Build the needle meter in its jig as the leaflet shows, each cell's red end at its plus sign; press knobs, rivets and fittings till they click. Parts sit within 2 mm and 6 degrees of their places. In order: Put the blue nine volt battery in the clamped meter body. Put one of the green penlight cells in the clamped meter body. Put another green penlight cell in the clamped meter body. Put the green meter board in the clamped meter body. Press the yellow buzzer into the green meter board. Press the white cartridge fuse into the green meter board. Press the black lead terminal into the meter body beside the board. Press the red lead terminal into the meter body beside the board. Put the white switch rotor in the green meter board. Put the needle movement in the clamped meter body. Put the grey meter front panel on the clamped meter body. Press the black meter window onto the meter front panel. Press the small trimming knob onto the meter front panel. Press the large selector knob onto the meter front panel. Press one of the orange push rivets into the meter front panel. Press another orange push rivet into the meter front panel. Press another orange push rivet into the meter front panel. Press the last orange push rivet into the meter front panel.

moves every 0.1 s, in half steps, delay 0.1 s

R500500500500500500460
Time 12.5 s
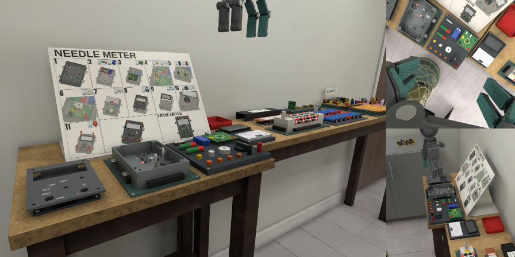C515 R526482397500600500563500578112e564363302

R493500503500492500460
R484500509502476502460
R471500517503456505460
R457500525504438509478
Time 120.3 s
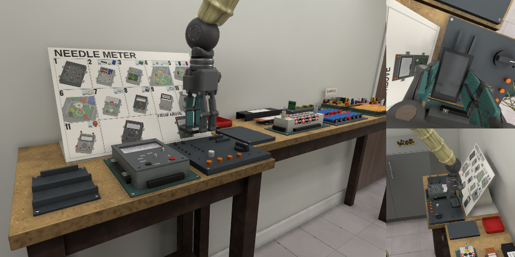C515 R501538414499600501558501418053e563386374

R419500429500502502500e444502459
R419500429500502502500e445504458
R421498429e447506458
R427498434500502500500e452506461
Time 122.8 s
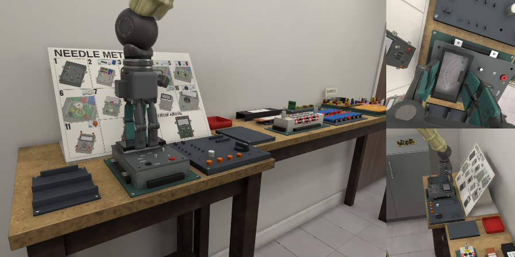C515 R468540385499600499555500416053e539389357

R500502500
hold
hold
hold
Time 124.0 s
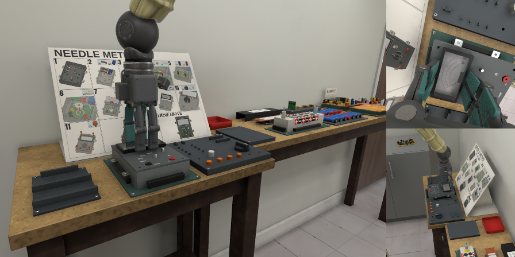C515 R468541385499600500555501416053e537390357

R502500500
hold
hold
hold
R500500500500500500510
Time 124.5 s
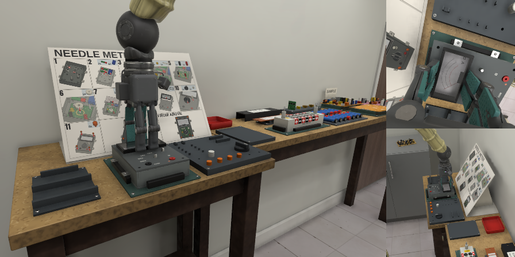C515 R469541385499600500554500416053e538389356

R500500500500500500507
hold
hold
R500494500
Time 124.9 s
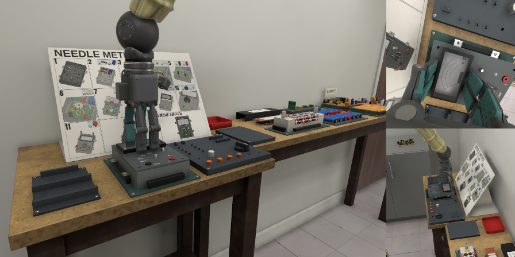C515 R469541385499600500554500416060e538389356

R500482500
R500480500
hold
R500498500
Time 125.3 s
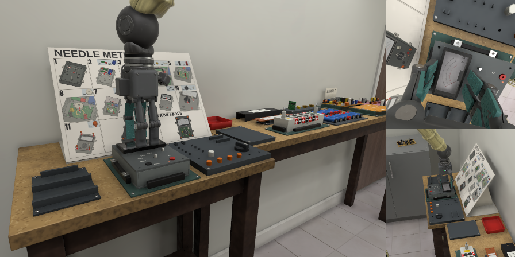C515 R469538385499600500554500416060e539388355

hold
hold
R518488501500500500463e519490507
R539480507
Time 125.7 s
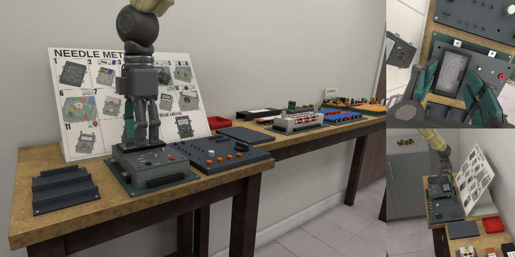C515 R469538385499600500554500416060e541387356

R571478513
R595486515
R607494515500498500500
R611500518500498498500e566474516
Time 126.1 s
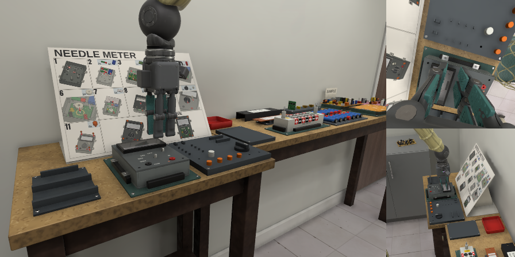C515 R483534387499600500554501416023e550382357

R609508518e560482519
R603516516e550488517
R581526513e529498517
R553530508
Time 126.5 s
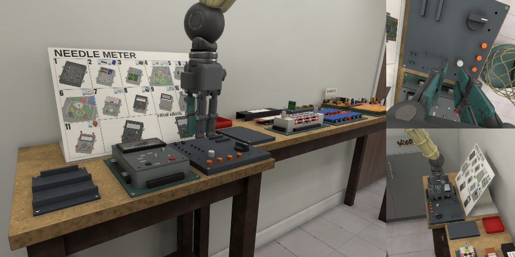C515 R506536391499600500555501417023e563377361

R528526505
R510518502
R504510501
R502506500
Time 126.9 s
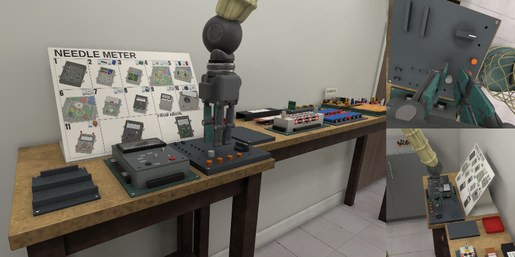C515 R513541393499600500555500417023e564379364

hold
hold
R498500498
hold
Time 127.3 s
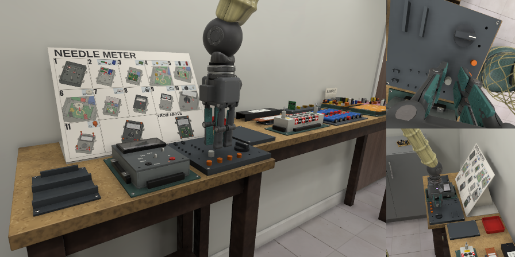C515 R514542393499600500555500417023e563379364

hold
hold
R500512500
R500522500
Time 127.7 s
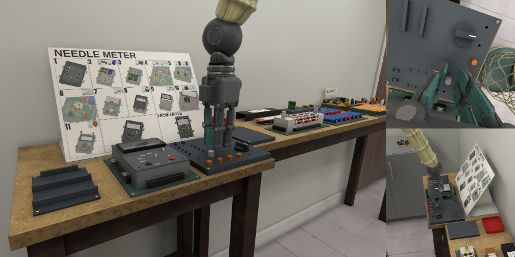C515 R513542393499600500555500417023e563379364

R500522502
R500516500
R500508498
R500504498
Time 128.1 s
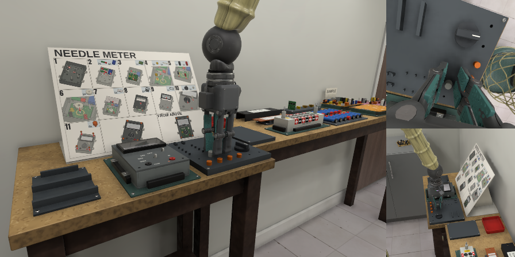C515 R513547393500600500555500417023e560382365

hold
hold
R500500500
hold
R498500500500500500477
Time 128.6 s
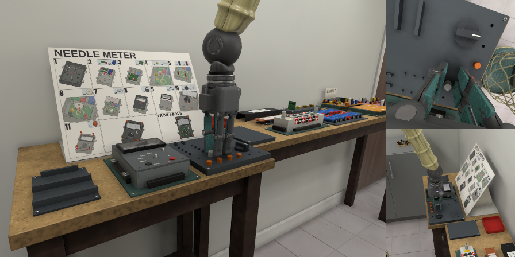C515 R514547393499600500555500417023e559382366

hold
hold
hold
R500496500
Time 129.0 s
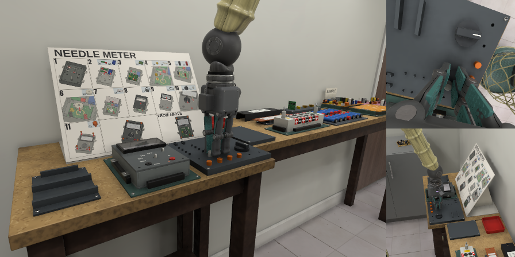C515 R513547393499600500555500417014e559382366

R498476498
R491456494
R466446484e516476470
R438452475e496484467
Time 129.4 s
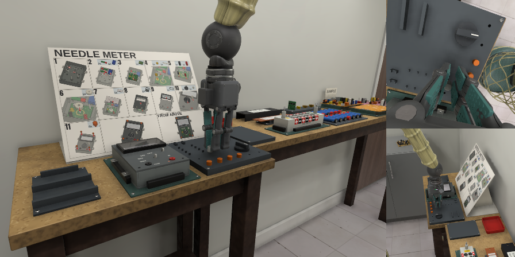C515 R513543392499600500555500417014e562379363

R413470466e467498468
R403488462e448510472
R417500465e449514479
R438504475e462514487
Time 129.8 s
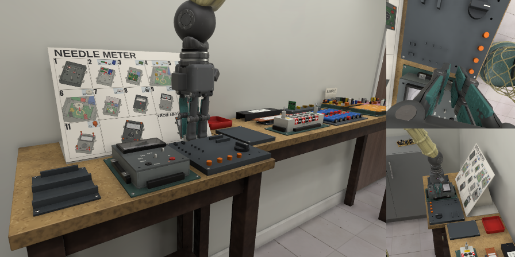C515 R496536386500600500555500417014e556378356

R462504483e476510496
R477504490e486506499
R489504496e492504501
R494504499e496504501
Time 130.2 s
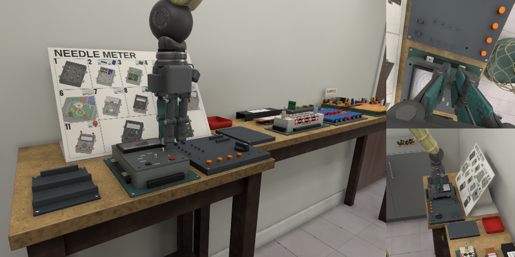C515 R486536381500600500555500416014e550380354

Re498502500
hold
hold
R500502498
R500506498502500498500
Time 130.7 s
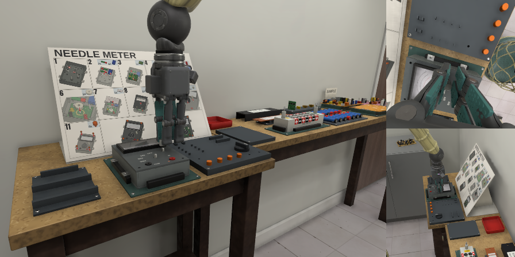C515 R486537381499600500555500417014e549381354

R500508498
R500508498
R500508500
R500508502
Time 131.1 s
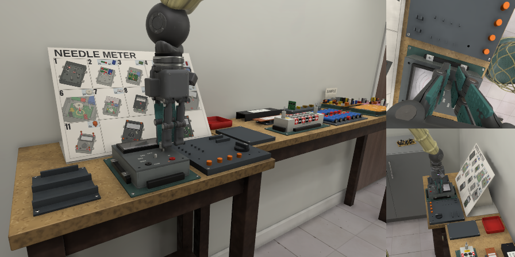C515 R486538381500600501555501417014e547381353

R500506500
hold
hold
hold
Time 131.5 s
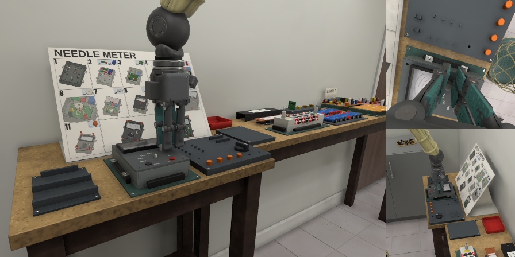C515 R486540381500600501555501417014e546382353

R500506500
R500514500
R498520500
R498526500
R500528500500500498500
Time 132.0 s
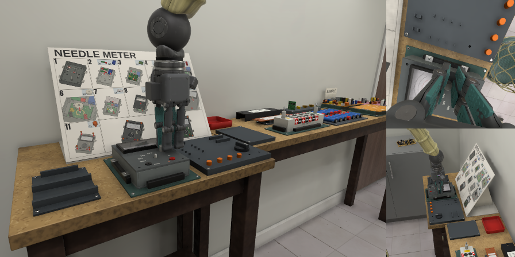C515 R486540381499600500555501417014e546383354

R500526500500500498500
R500512500e494506501
R500498500
R500494500
